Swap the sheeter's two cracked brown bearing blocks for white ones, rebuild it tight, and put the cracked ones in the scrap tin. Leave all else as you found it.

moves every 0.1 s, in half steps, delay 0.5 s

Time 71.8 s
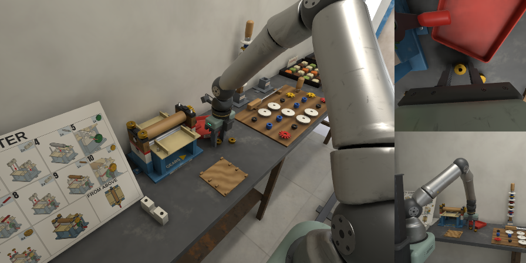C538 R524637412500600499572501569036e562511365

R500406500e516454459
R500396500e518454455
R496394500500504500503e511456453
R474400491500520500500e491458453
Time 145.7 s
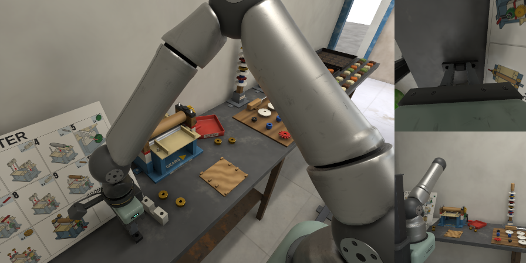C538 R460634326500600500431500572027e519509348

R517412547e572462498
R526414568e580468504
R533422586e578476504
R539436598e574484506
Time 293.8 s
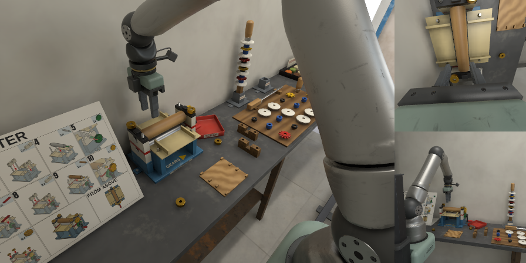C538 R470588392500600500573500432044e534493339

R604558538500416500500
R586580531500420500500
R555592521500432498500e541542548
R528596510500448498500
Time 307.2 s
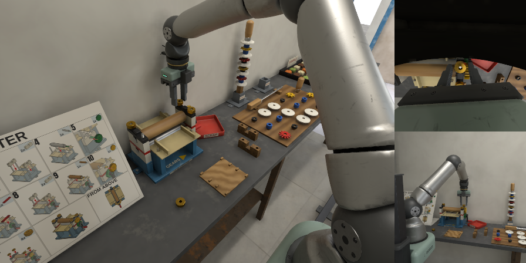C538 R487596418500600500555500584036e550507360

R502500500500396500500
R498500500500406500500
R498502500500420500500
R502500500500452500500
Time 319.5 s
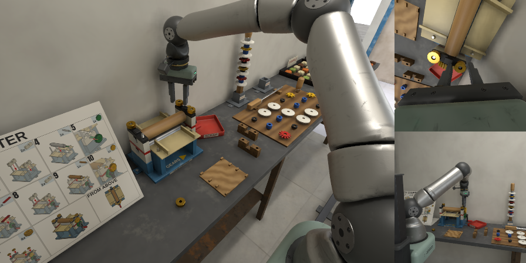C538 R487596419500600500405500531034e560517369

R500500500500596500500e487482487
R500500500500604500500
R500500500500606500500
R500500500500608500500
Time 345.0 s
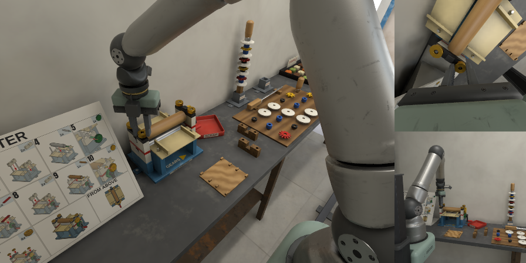C538 R464596374500600500596500472025e532492336

R500500500500528500511
R500500500500512500500
hold
R500502498500500500500
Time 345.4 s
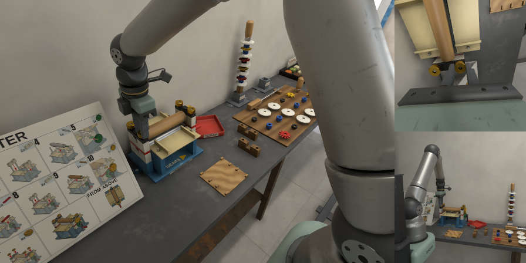C538 R464596374500600500558500418025e528491332

hold
R500500500
hold
hold
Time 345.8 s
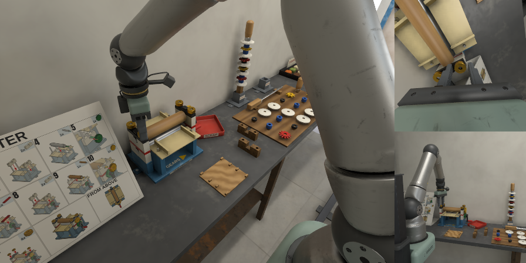C538 R464596374500600500535500406036e528490332

R500500500500456500500
R500500500500412500500
R502500502500398500500
R500500500500394500500e521508525
R500500500500392500500
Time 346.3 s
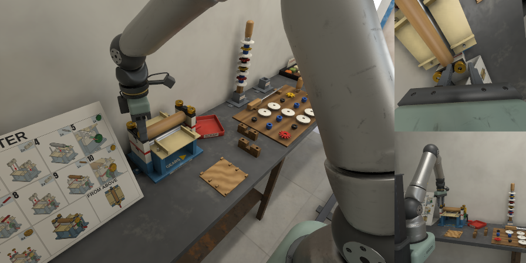C538 R464597374500600500535500406036e528490331

R500500500500392500500
R500500500500394500500
R500500500500394500500e522512529
R500500500500392500500
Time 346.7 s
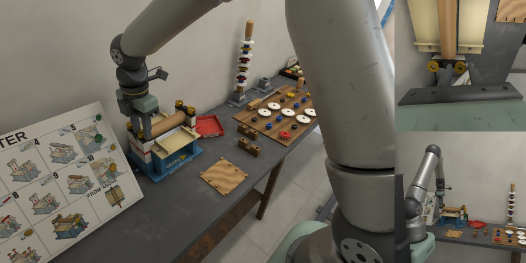C538 R464597374500600500589500455036e531491336

R500500502500392500500
R500500500500394498500
R500500500500394500500e522520531
R500500500500392500500
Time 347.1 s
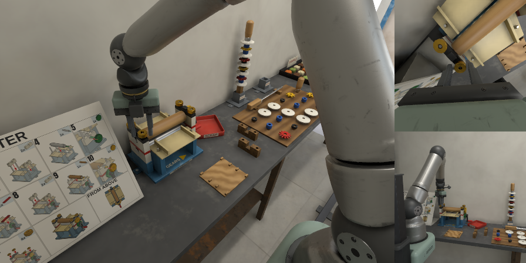C538 R464597374500600500597500525036e534493340

R500500500500392500500
R498500498500394500500e520524533
R500500500500394500500
R502500502500394500500
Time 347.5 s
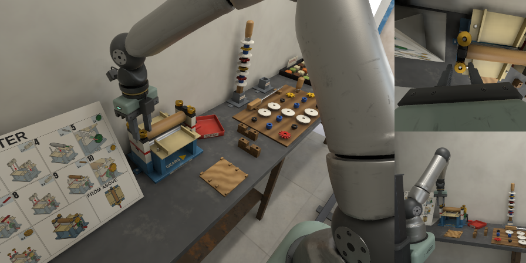C538 R464596374500600501546500589036e539496346

R500500500500394500500e518530531
R500500500500404500500
R500500500500422500500
R500500498500454500500
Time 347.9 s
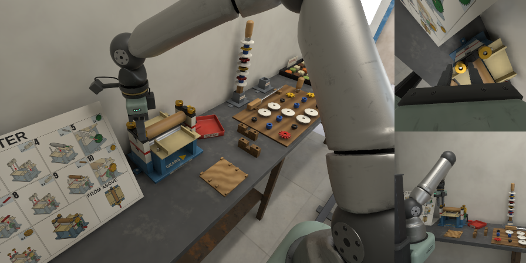C538 R464596374500600500456500590036e545502355

R500500500
R500502500500498500500
R500502500500500500464
R500500500
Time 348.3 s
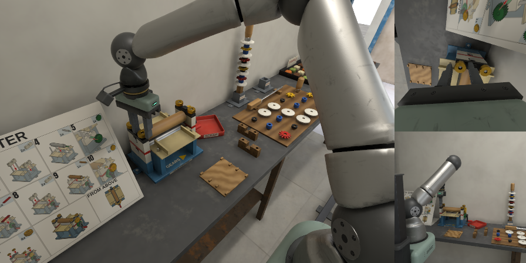C538 R464596374499600500410500544036e548507360

hold
hold
R500500500500506500500
R500500500500540500500e494492492
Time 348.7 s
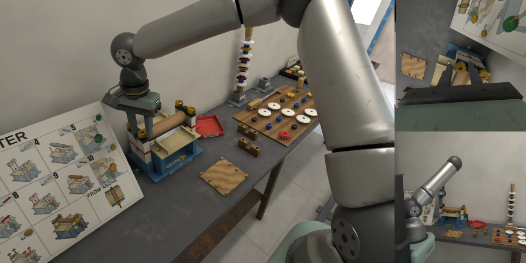C538 R464596374499600500405500532036e549508361

R500500500500576500500
R500500500500596500500
R500500500500604500500e481472473
R500500500500606498500
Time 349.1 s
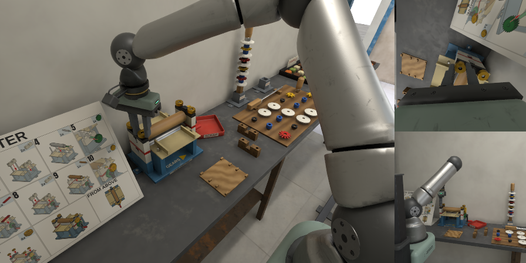C538 R464596374499600500405500532025e549508361

R500500500500608498500
R500500500500608500500e480478469
R502500500500608500500
R502500500500608500500
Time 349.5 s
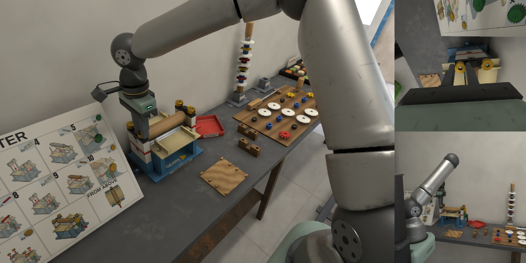C538 R464596374499600500440500580025e546504357

R502500500500608500500e479484473
R500500498500606500500
R500500498500606500500
R500500498500608500500
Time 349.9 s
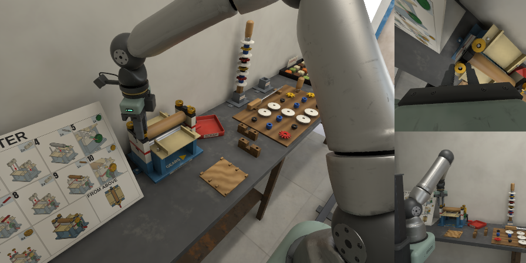C538 R464596374500600500519500598025e542499350

R500500498500608500500e481490477
R500500498500608500500
R500500498500608500500
R500500498500606500500
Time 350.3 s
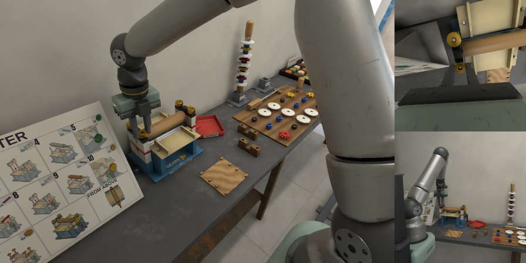C538 R464597375500600500585500552025e537495344

R500500498500604500500
R500500498500590500500e487496485
R500500498500572500500
R500500498500548500500
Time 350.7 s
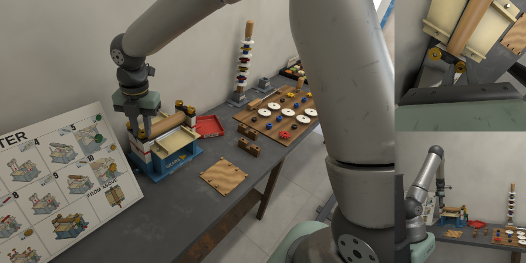C538 R464597375500600500592500462025e532492336

R500500498500528500511
hold
R500500500500502500500
hold
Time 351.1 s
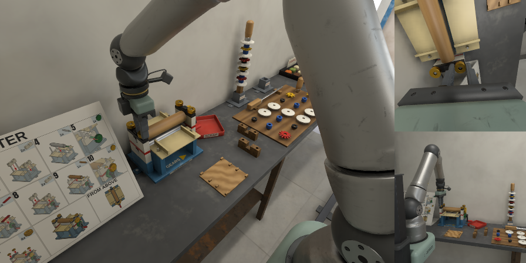C538 R464597374500600500552500415025e529491333

hold
R500500500500500500500
hold
hold
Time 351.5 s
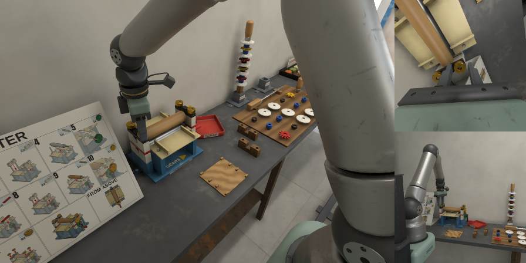C538 R464597374500600500535500406036e528490331

R500500500500456500500
R500500500500412500500
R500500500500398500500e521506525
R500500500500394500500
R500500502500392500500
R500500500500392500500
R500500500500394500500e521512527
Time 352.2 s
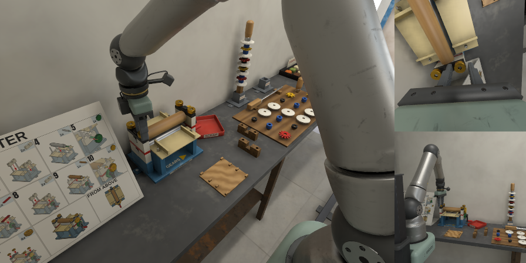C538 R464597374500600500564500423036e529491333

R500500500500394500500
R500498500500392500500
R500500500500392498500
R500500500500394498500e522518533
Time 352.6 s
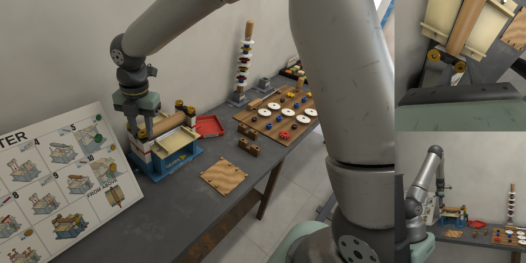C538 R464597374500600501599500484036e532492337

R500500500500394500500
R502500500498392500500
R498500500500392500500
R500500502500394500500e520524531
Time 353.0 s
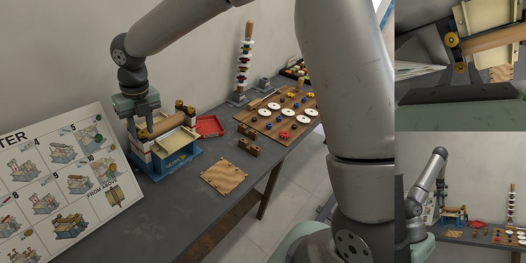C538 R464596374500600501571500570036e538495344

R500500500500394500500
R500502500500392500500
R500500498500394500500e518530531
R500500500500404500500
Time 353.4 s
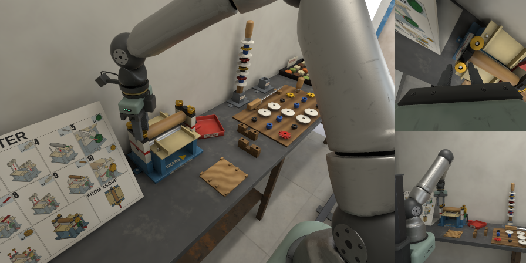C538 R464596374500600500496500600036e543499351

R500500500500422500500
R500500498500454500500
R500500500
hold
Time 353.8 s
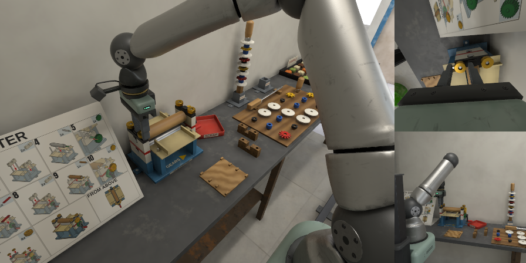C538 R464596374500600500431500572036e546503356

R500500500500500500464
hold
hold
hold
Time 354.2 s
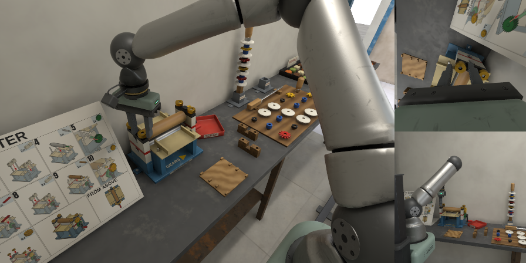C538 R464596374500600500405500532036e549508361

R500500500500508500500
R500500500500540500500
R500502500500576500500e489482483
R500502500500596500500
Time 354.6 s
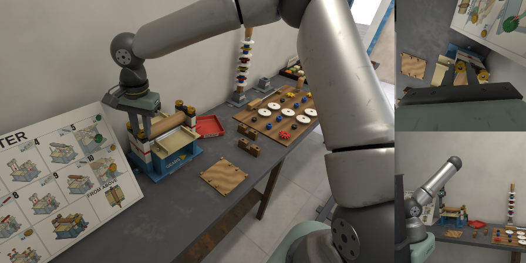C538 R464596374500600500405500531025e549508361

R500502500500604500500
R500502500500608500500e482474471
R502502500500608500500
R502502500500606500500
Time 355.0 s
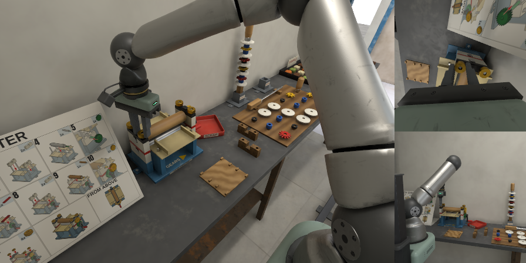C538 R464596374500600500419500559025e547506359

R502502500500608498500
R502502500500608498500e479482473
R502502498500608500500
R502502498500608500500
